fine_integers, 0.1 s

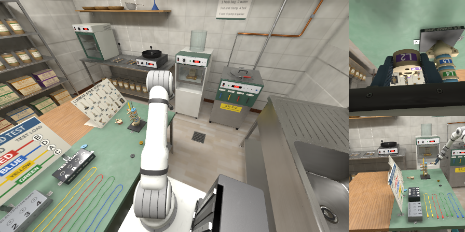R 391 -571 149, 58 0 -81, -1 100 -1, 44. Base. Head -68 43. Camera -45 73 777, 28 -68 -68, -93 -38 0
39107,-57065,14873,-144,25204,-57,4444,0,0,0,-11835,7427

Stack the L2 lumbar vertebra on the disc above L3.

40272,-55779,20549,-213,25156,17,3461,5,0,0,-11826,7427
